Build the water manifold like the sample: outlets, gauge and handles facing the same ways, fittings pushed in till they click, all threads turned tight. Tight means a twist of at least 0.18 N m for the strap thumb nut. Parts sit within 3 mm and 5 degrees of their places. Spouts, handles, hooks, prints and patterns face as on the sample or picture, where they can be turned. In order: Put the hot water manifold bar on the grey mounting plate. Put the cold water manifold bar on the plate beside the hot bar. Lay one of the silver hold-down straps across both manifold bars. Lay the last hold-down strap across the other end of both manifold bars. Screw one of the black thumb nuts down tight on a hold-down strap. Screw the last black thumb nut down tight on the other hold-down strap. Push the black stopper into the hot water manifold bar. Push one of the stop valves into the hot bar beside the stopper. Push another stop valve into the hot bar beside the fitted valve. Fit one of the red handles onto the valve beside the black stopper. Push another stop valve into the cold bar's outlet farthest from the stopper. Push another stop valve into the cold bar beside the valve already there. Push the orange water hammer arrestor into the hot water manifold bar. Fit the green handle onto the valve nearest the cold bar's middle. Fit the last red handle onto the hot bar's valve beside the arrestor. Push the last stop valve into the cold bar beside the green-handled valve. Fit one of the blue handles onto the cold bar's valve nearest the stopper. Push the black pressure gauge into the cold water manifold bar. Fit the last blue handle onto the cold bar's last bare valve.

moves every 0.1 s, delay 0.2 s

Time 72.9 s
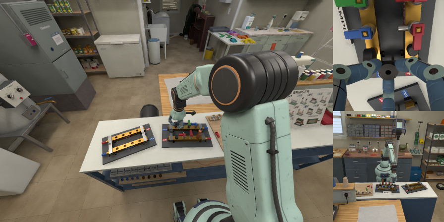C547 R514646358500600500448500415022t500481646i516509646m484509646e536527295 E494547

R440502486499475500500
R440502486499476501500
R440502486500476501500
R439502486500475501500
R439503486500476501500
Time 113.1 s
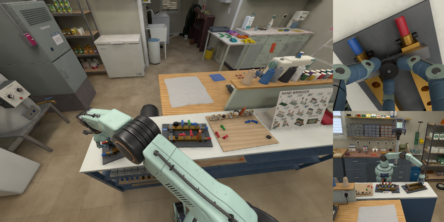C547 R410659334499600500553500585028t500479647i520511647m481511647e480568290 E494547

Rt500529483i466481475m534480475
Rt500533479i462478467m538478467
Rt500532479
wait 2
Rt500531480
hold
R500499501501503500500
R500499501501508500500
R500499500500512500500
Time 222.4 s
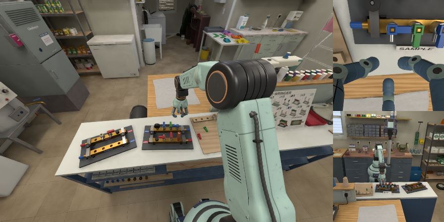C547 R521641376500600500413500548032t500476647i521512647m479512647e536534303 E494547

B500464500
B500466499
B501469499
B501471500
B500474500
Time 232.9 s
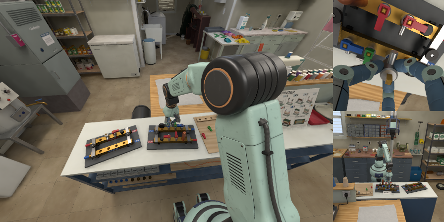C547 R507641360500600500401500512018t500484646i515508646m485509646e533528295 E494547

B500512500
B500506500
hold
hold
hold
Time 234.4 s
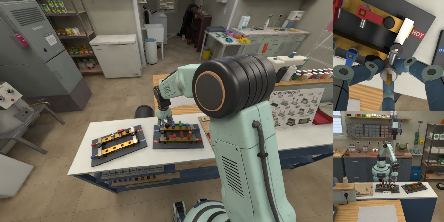C547 R493641356500600500400500510018t500484646i515508646m485509646e528528294 E494547

R444502479500496501500
R443502479500496501500
R444502479500496501500
R443502478499496500500
R444502479499496500500
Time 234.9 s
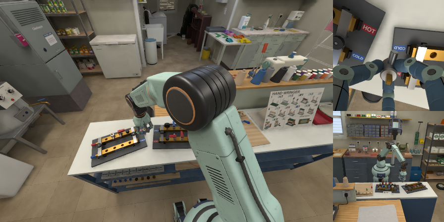C547 R463643345500600501400500503018t500484646i515508646m485509646e514532291 E494547

R443502479500496501500
R444503479500496501500
R443503479500496501500
R444502480500496501500
R447503480500497501500
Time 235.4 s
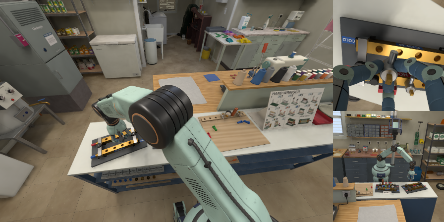C547 R432644333501600500400500495018t500484646i515508646m485509646e497542288 E494547

R454511483500498501500
R465519487500498500500
R479523492
R492522497
R498513500
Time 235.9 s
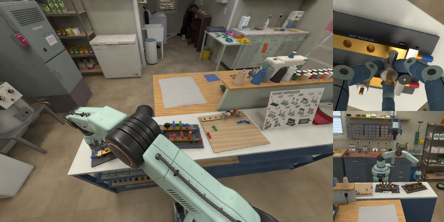C547 R408650324501600500400501490018t500484646i515508646m485509646e481560285 E494547

R500505500
hold
R500499500500500501500
hold
hold
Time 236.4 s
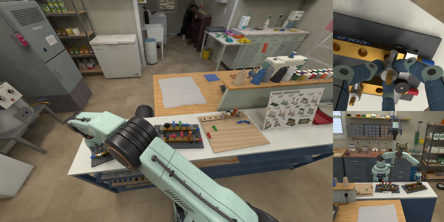C547 R407655324500600500400500490018t500484646i515508646m485509646e478564285 E494547

hold
hold
R501499500
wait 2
R500500500
hold
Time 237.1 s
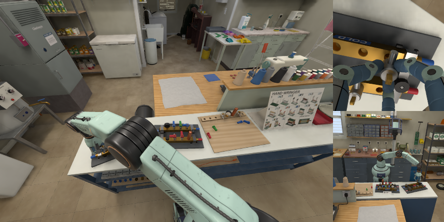C547 R407655324500600500400500490018t500484646i515508646m485509646e479563285 E494547

hold
R500502500501498499500
R501504499501497498500
R500505499
R500505500
R501507500
R501509500
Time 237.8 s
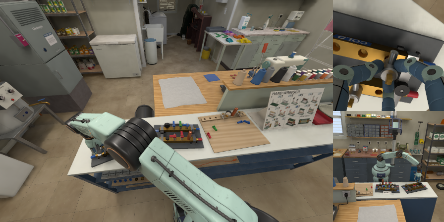C547 R407657324501600501401501488018t500484646i515508646m485509646e478565285 E494547

R500509500
R500509500
R500509500
R500511500
R500515500i470481476m532481474
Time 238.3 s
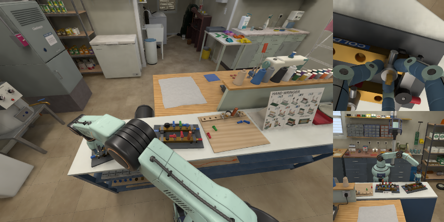C547 R407661324501600501401501488018t500484646i515508646m485509646e477567285 E494547

R500518500t500527484i468482475m532482475
R500518500t500528483i467481474m533481474
R500516500t500529481i465480471m535480471
R500510500t500530480i464479469m536479469
R500504500
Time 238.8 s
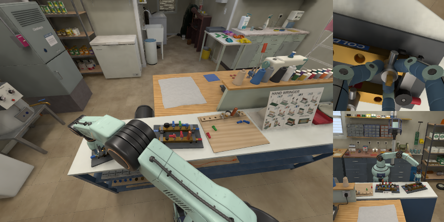C547 R406662324500600501401501488017t500485645i515508645m485509645e476568286 E494547

R500501500t500531479i463479468m537479468
R500499500
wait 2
R500499500
R500498500
Rt500530480i464479468m536479468
hold
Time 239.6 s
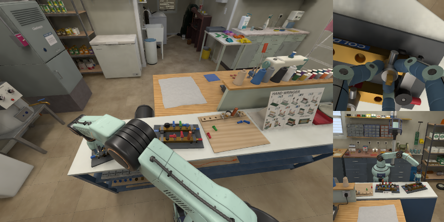C547 R407661324501600501401501488017t500485645i515509646m485509646e477567285 E494547

hold
Rt500516491i479488487m521488487
Rt500501500i499500500m501500500
Rt500498500i502501500m498501500
Rt500496500i503502500m497502500
Ri502501499
Rm498501500
Rt500498500i501501500
Rt500498500i502501500
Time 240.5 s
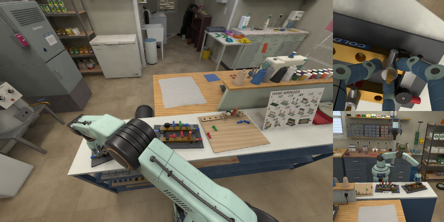C547 R407660324501600501401501488026t500480646i518510646m482511646e477566285 E494547

Rt500497501i502501501
Rm499500500
R501494500
R501483500
R507472503
R518467507
R532472511500502500500
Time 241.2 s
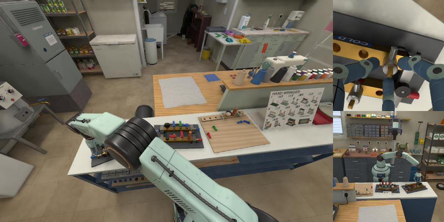C547 R408656324501600501401501488031t500477647i520512647m480511646e478564285 E494547

R546483516500503499500
R555493520500503499500
R558497521500504500500
R558499520500504500500
R557499520500504499500
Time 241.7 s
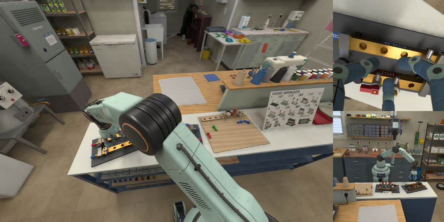C547 R430645332501600501400501492031t500477647i520512647m480511646e492546287 E494547

R558500521500505499500
R558500521499505500500
R559499521499505500500
R558499520500505499500
R557500520500506499500
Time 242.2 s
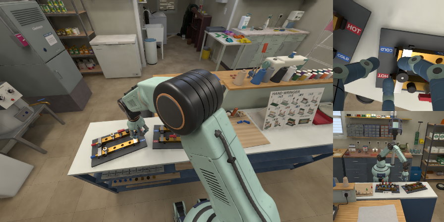C547 R462645343500600500400500501031t500477647i520512647m480511646e510534291 E494547

R558499520500506499500
R559499521500505499500
R558500520500505499500
R557500520501506500500
R557499520501506500500
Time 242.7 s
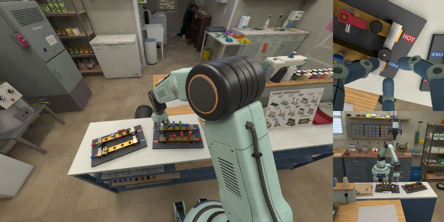C547 R494645354501600500401501511031t500477647i520512647m480511646e525529294 E494547

R557499520500506499500
R558499521500506499500
R557500521500506499500
R557500520500505500500
R558500520500505500500
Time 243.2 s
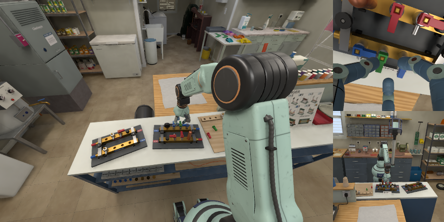C547 R525644365500600500402500522031t500477647i520512647m480511646e539528297 E494547

R559499521500506499500
R558499521500506499500
R558500521501505499500
R558500520501505499500
R558500520500505500500
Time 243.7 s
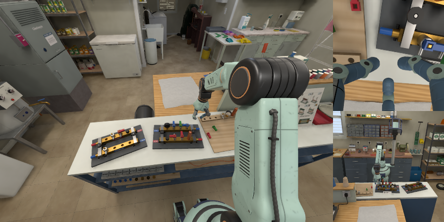C547 R557644376500600500405500532031t500477647i520512647m480511646e552533303 E494547

R559500521500505500500
R557500520501504499500
R557500520501504499500
R557500520500504500500
R552504519500503500500
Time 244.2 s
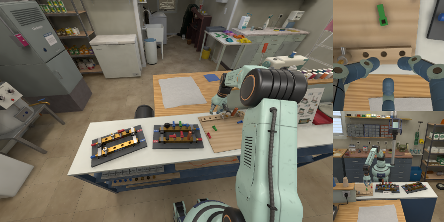C547 R589644387500600500408500540031t500477647i520512647m480511646e566542310 E494547

R543513515501503499500
R529520510501502499500
R514523506
R505519502
R501510500
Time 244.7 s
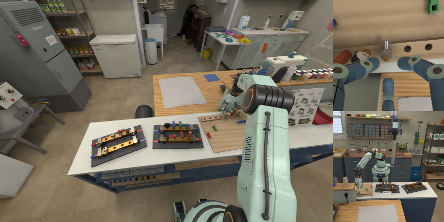C547 R611649394500600500410500545031t500477647i520512647m480511646e580559317 E494547

hold
hold
hold
R498508502t500498500i502501500m498501500
R498517503
